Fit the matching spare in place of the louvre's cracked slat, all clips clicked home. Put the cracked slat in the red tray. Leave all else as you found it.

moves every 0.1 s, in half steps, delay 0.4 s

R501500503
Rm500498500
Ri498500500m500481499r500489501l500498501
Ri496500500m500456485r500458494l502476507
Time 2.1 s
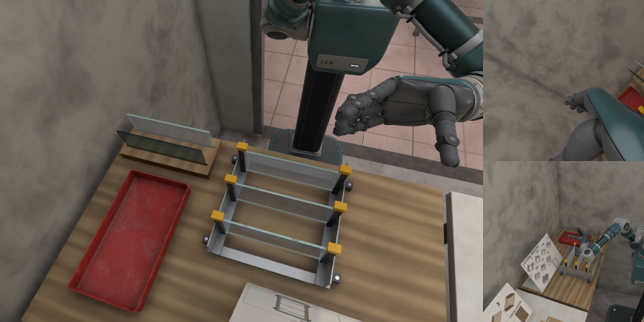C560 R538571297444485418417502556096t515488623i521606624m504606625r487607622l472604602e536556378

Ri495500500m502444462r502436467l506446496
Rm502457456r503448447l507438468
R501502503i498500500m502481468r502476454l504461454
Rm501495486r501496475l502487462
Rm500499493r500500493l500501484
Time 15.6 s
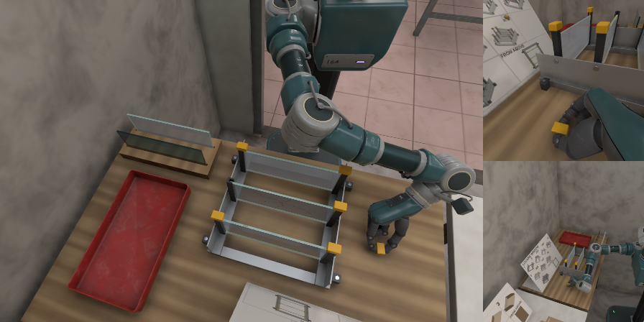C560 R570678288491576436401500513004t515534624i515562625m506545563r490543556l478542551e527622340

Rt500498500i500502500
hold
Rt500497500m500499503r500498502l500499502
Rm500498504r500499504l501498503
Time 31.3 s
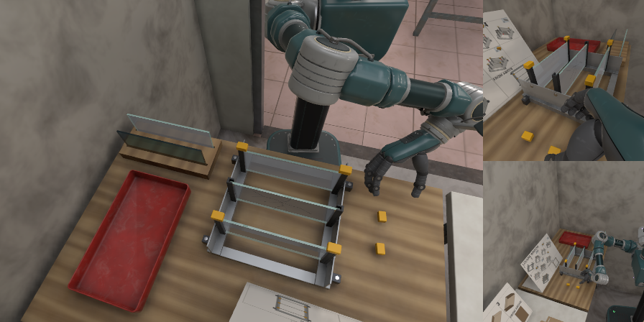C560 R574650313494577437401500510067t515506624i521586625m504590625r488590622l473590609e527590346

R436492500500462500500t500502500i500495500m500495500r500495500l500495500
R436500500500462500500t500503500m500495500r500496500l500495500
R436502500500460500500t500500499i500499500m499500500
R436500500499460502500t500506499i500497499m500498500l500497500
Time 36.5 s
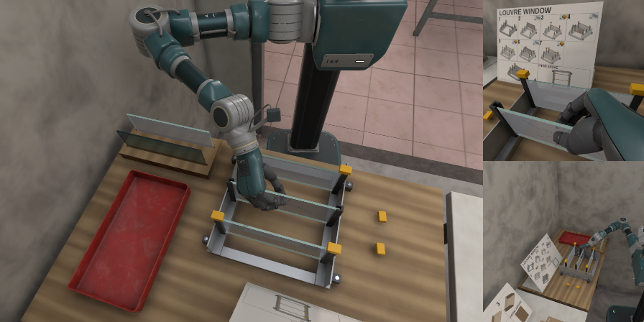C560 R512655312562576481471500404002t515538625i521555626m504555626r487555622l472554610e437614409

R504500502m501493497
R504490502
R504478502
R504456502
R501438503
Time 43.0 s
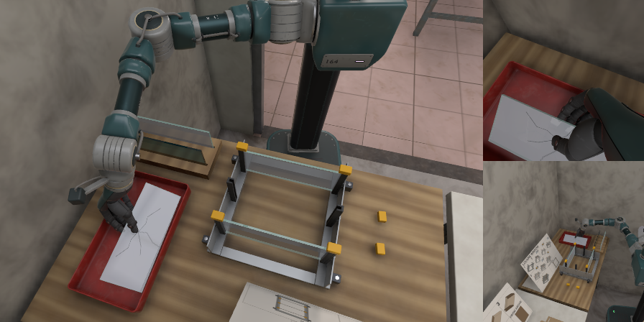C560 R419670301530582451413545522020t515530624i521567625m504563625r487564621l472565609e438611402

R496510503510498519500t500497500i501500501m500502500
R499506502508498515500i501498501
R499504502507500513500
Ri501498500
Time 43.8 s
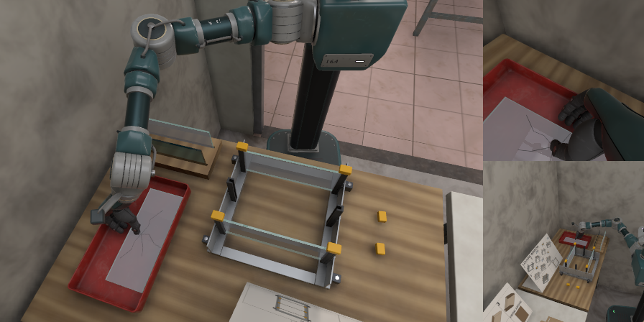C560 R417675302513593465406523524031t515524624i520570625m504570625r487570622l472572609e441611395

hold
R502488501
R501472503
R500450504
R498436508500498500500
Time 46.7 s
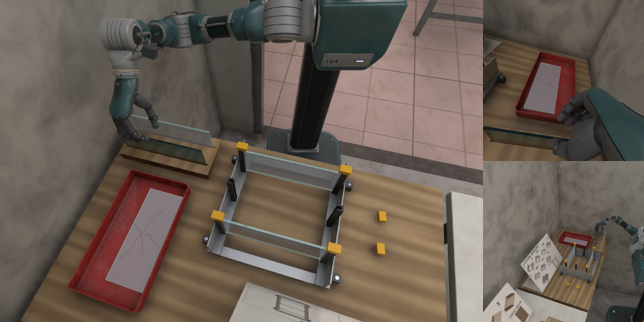C560 R432645358532594485451503413025t515527624i521567625m504568625r487568622l473570609e443646452

R508524523500496500500i500499500m500499500
R507518513i500499500
R503510506i500499500m500499500
hold
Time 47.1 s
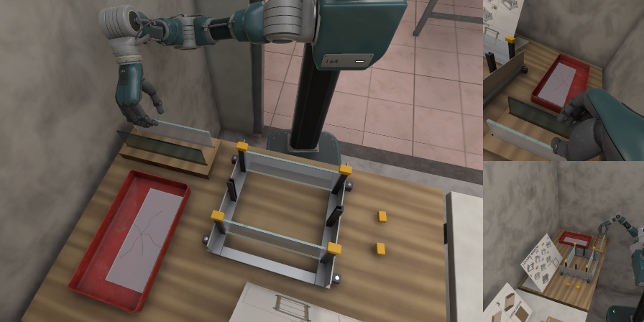C560 R436645368532594489470500405024t515527624i521567625m504567625r487567622l473570609e446651456

hold
hold
hold
hold
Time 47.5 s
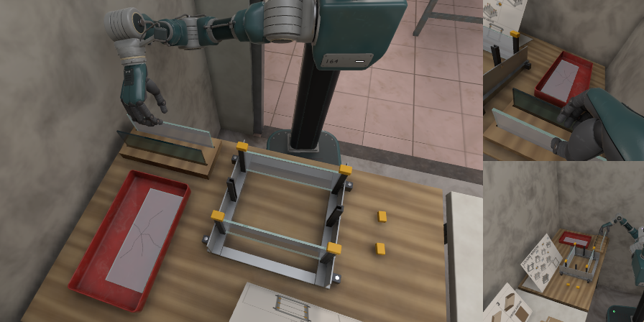C560 R436648370532594490471500404024t515527624i521566625m504566625r487567622l473569609e448654459

R501502498
hold
R501502498
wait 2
R504508500i500501500r500499500l500499500
R506518501t500504500i500499500m500499500r500498500l500497500
R508530502t500501500m500498500l500498500e512518507
R510538503500498500500t500502500m500499500r500497500l500497500
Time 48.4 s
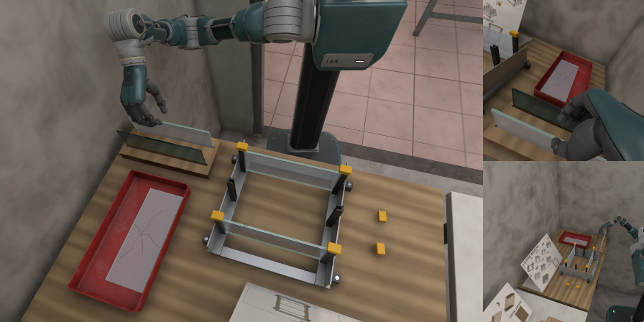C560 R436648370532594490471500404024t515527624i521566625m504566625r487567622l473569609e448654459

R508538502t501507498i500496499m500498499
R506536501t500502500i500497500m500498500r500498500l500498500
R503528499t500502500i500499500m500499500
R503522499t499497501i500501501r500498500l500497500
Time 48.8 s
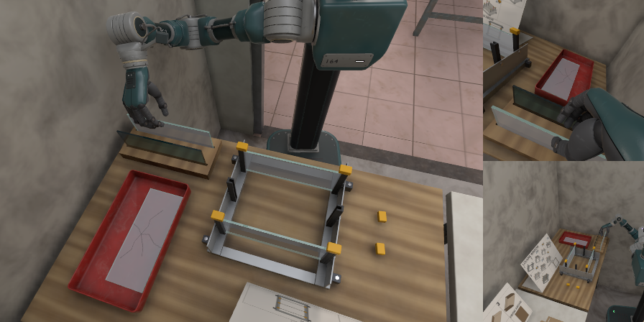C560 R437651370532594490470500404021t515529624i521566625m504565625r487566622l473567609e450655460

R502514501t500502501i500497501m500496501r500495500l500494500
R502508501m500496500r500495500
Rt500504500i500494500m500495500r500495500l500494500
R503502499t500505500i500493500m500494500r500495500l500494500
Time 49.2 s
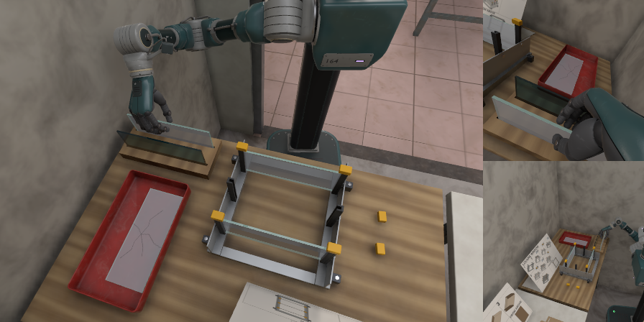C560 R438658370533594490471500404016t515532624i521563625m504563625r487563622l473565609e452658462

Rt500505500i500493500r500495500l500494500
Rt500505500i500493500m500495500r500495500
Ri500495499m500494500r500496500
Rt500506498i499496498m500499499r500499499l500497500
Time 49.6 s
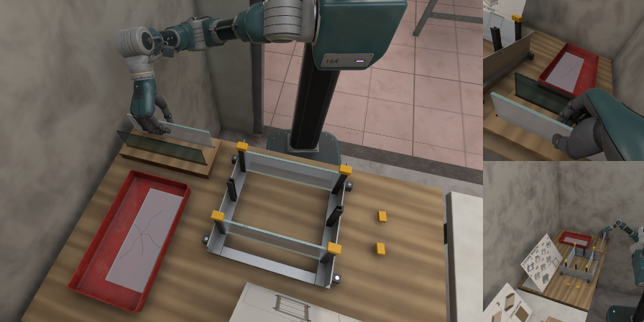C560 R438660370533594490471500404009t515534625i521559626m504559625r487558622l473558610e453659463

Rt501513495i499494497m500499498r501498499
Rt502518493i499492497m500498498r501497499
Rr501498499l500498499
Ri499491497m500496499l501497499
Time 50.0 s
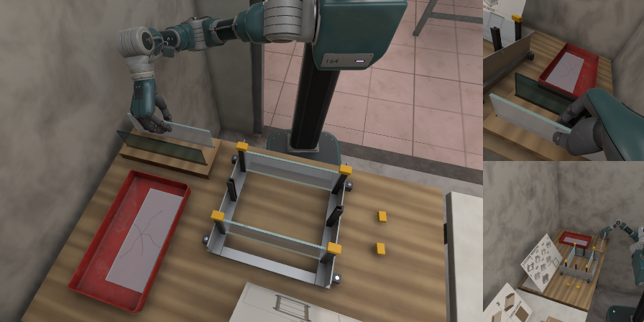C560 R438660370533594490471500404002t515536625i521553626m504553626r487553622l473553610e453659463

Rr500497499
R502494501r500498499l501498499
R502484501e494498490
R502466501e488492484
R503450499e481482481
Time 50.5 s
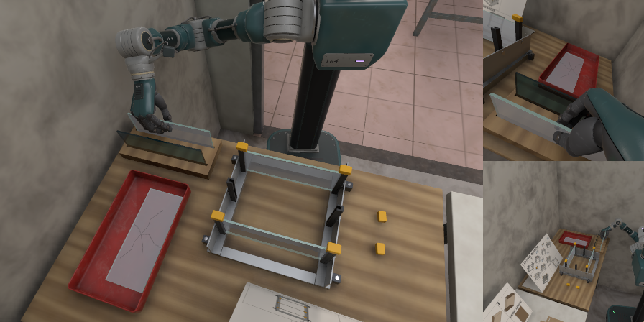C560 R438660370532594490472500404000t515538624i521553626m504554625r488553622l472552610e453659463

R502428501e474470477
R503414499e468462471
R510406494e464456462
R521406486e464452458
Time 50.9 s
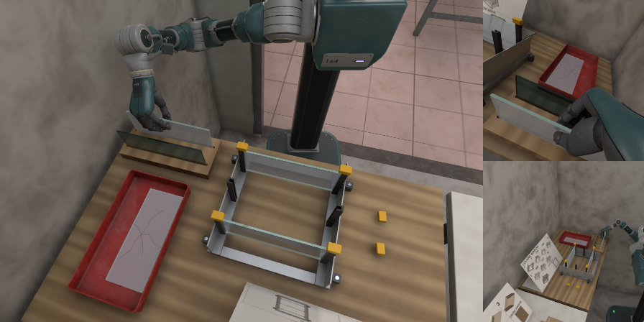C560 R438657370533594490472500404000t515538624i520553626m504553625r488553622l472552609e452658462

R538414473e466448454
R555426457e468446453
R570438447499498502500e472444451
R580444441498498504500e475442450
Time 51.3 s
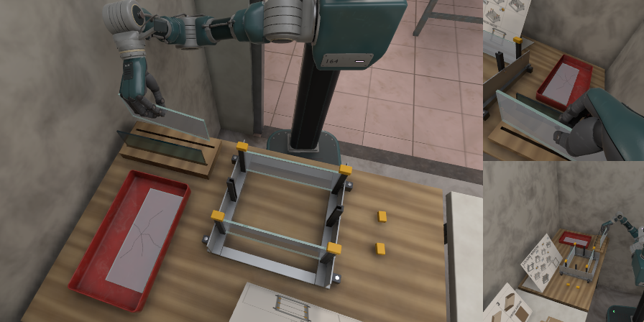C560 R438641370532594490471500404000t516538624i520554626m504553625r488552621l473550609e446651456

R584458436e478444452
R587470436499500502500
R589482432498500504500t501516495i500489496m500498499
R592490431
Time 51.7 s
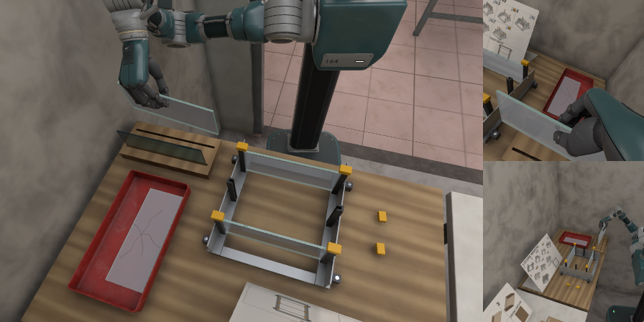C560 R450624360531594490472499404000t516538624i520554626m504553625r488552621l473550609e438637443

R592496431498498504500
R592496431
R593496430498500504500
R593496430498500504500
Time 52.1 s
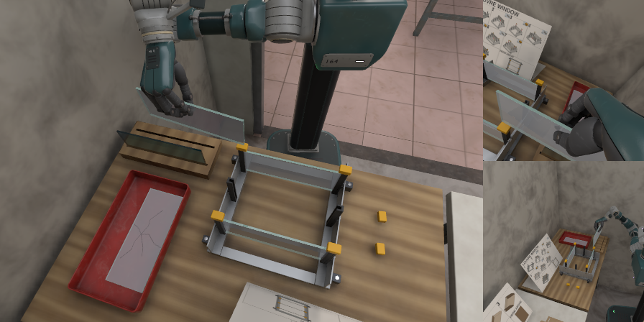C560 R465618348529595489472498404000t516538624i521554626m504553625r488552621l473550609e435627435

R592496431e519430422
R591496433496498503500
R587496436
R580504441498500504500
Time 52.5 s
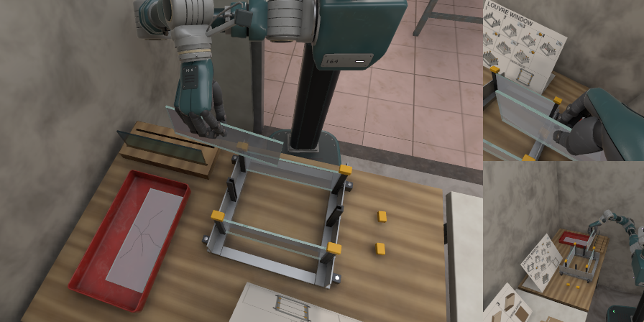C560 R484618333527596489473497404000t516539625i522554626m504553625r488552621l473551609e435614421

R562514456t500515494l499500500
R543522471
R522522485
R510518494
